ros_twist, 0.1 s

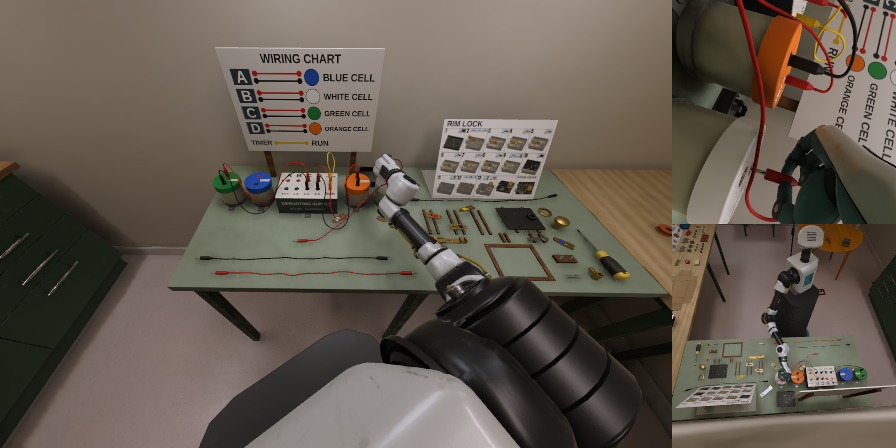R 539 -596 145, 37 -86 -35, 93 37 6, 0, tips 16 36 105, 19 56 107, 6 44 63, -10 42 56, -22 42 51. Base. Head -32 50. Camera 59 -46 657, 54 -34 -77, -54 -84 0

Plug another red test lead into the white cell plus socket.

twist: {linear: {x: 0.000, y: 0.001, z: 0.038}, angular: {x: 0.00, y: 0.00, z: 0.00}}
gripper: {position: 0.001}
thumb: {thumb_x: 0.000, thumb_y: 0.000, thumb_z: 0.000}
index: {index_x: 0.000, index_y: 0.000, index_z: 0.000}
middle: {middle_x: 0.000, middle_y: 0.000, middle_z: 0.000}
ring: {ring_x: 0.000, ring_y: 0.000, ring_z: 0.000}
little: {little_x: 0.000, little_y: 0.000, little_z: 0.000}
cmd_vel: {linear: {x: 0.000, y: 0.000}, angular: {z: 0.00}}
head: {pan: 0.00, tilt: 0.00}
